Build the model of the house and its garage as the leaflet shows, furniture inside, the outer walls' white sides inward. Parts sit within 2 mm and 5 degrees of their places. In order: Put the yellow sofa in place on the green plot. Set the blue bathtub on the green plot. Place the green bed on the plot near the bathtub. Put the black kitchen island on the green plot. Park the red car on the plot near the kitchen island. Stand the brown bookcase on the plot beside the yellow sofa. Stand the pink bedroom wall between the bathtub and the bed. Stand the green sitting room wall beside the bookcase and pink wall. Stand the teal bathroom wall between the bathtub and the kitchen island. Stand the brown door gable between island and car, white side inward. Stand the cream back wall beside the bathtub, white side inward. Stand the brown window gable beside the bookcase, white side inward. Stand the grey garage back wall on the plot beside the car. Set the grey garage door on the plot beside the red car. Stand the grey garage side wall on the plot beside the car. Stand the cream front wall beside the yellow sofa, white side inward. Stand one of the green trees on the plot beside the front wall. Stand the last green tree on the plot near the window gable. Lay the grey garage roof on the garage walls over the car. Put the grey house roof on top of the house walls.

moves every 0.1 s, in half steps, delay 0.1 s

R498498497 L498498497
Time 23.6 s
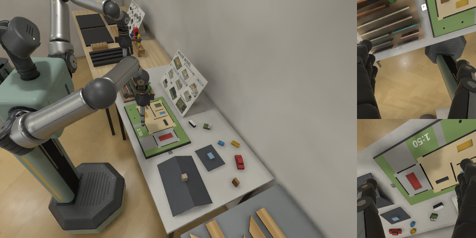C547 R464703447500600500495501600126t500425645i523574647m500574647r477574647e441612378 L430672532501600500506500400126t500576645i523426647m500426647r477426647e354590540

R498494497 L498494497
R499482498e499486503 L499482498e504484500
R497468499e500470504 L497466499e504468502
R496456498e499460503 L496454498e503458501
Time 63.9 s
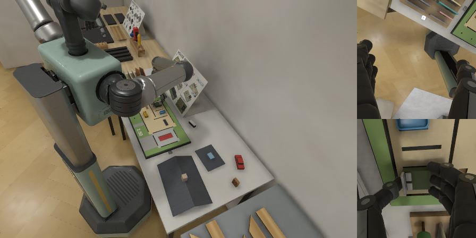C547 R479745513502600500411501455039t500472644i523525646m500528647r477527646e511640456 L385643554500600500574500433126t500576645i523426647m500426647r477426647e326562507

hold
hold
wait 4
R502498496i500497499r500493498
hold
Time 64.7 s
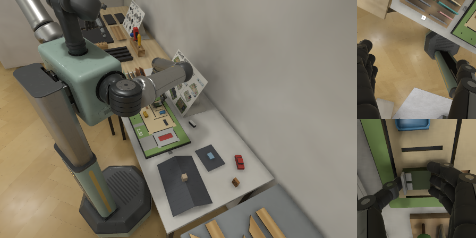C547 R479746513502600501411502455039t500472644i523525646m500528647r477527646e511640456 L385643554500600500574500433126t500576645i523426647m500426647r477426647e326562507

hold
hold
Rt500507499i500498500m500495499r500496500
Rt500501500i500499500m500499500r500499500
Rt500499500i500501500m500501500r500501500
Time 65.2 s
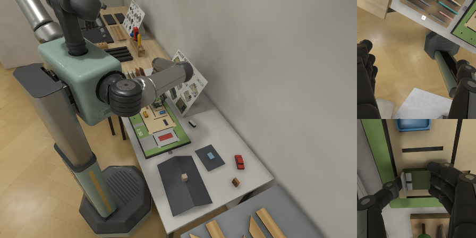C547 R479746513502600501411502455040t500471645i523525646m500529647r477527647e511640456 L385643554500600500574500433126t500576645i523426647m500426647r477426647e326562507

hold
R501498497t500499500i500501500m500501500r500501500
Rt500499500i500502500m500501500r500501500
R499494498t500495500i500505500m500505500r500505500
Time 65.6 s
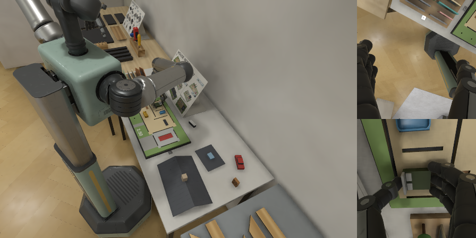C547 R479746513502600501411502455043t500470645i523526646m500530647r477529647e511640456 L385643554500600500574500433126t500576645i523426647m500426647r477426647e326562507

R501490497t500494500i500509500r500506500
R500478496t500496500m500503500
R503468493i500504500r500502500
R519470478500496500500t500499500
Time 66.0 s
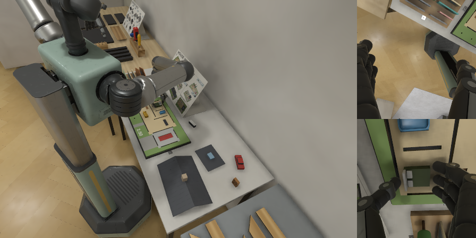C547 R479742513502600501411502455051t500465645i523534646m500534647r477534647e512639456 L385643554500600500574500433126t500576645i523426647m500426647r477426647e326562507

R538480459499492498500
R560486441501490497500
R574490430502488499500
R581494423502488499500
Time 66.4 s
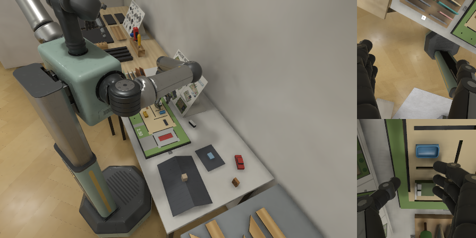C547 R489738503504600501414504450052t500465645i523534646m500534647r477534647e521635449 L385643555500600500574500433126t500576645i523426647m500426647r477426647e326562507

R583496422501490497500e556476424
R584498424501490497500
R586500427501492497500
R590504429500494500500
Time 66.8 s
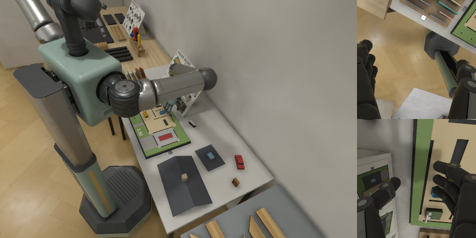C547 R508738487505600502418505443052t500465645i523534646m500534647r477534647e534630431 L385643554500600500574500433126t500576645i523426647m500426647r477426647e326562507

R595506438500494500500
R594508455
R589510472
R570514487
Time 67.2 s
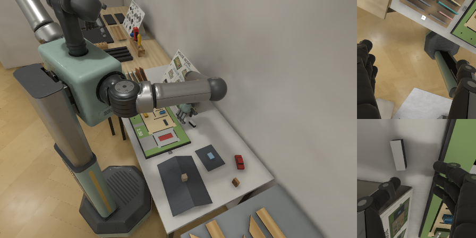C547 R529740475505600502420505440052t500465645i523534646m500534647r477534647e541629414 L385643554500600500574500433126t500576645i523426647m500426647r477426647e326562507

R548516494501500497500
R522510498e499500506
R506504499
hold
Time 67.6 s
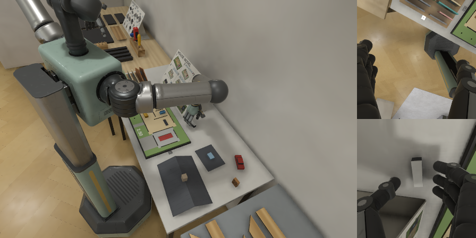C547 R538743474505600503420506440052t500465645i523534646m500534647r477534647e542630411 L385643554500600500574500433126t500576645i523426647m500426647r477426647e326562507

R498500497500500500500
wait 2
R499500498t500501500i500499500m500498500r500498500
Rt500505500i500495500m500494500r500495500
R499502498t500508500i500492500m500491500r500492500
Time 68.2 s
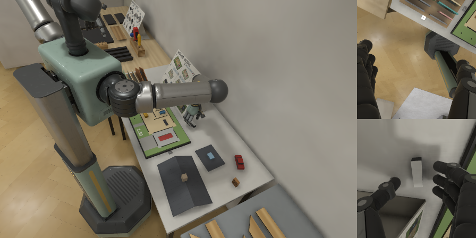C547 R538743474505600503420506440052t500465645i523534646m500534647r477534647e542630411 L385643554500600500574500433126t500576645i523426647m500426647r477426647e326562507

R499502498t500511500i500489500m500489500r500489500
R499508498500498500500t500512500i500489500m500488500r500488500
R499514498t500512500i500489500m500488500r500488500
R499520498t500512500i500489500m500488500r500488500
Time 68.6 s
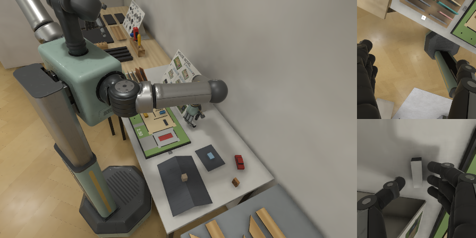C547 R538744474505600503420506440031t500474645i523524646m500523647r477523647e542631412 L385643554500600500574500433126t500576645i523426647m500426647r477426647e326562507

R498520497t500510500i500490500m500494500r500495500
R498516497t500505500i500495500m500494500r500494500
R499512498t500501500i500501500m500498499r500499500
Rt500506498i500498499m500495498r500496499
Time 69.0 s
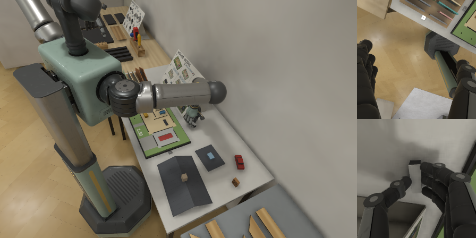C547 R538747474506600502421506440014t500483645i523514647m500515647r477515647e542633413 L385643554500600500574500433126t500576645i523426647m500426647r477426647e326562507

Rt500512495i500496498m500494497r500495497
R499502498t500515493i500493497m500492497r500493497
Ri500494498
Rt500514494
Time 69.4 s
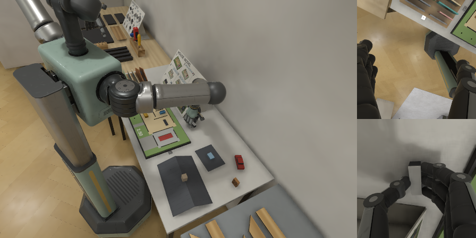C547 R538749474506600502421506439013t500483645i523514646m500514647r477514646e541634413 L385643554500600500574500433126t500576645i523426647m500426647r477426647e326562507

R498498497
R496484498i500494498
R487470499
R457464499501506502500
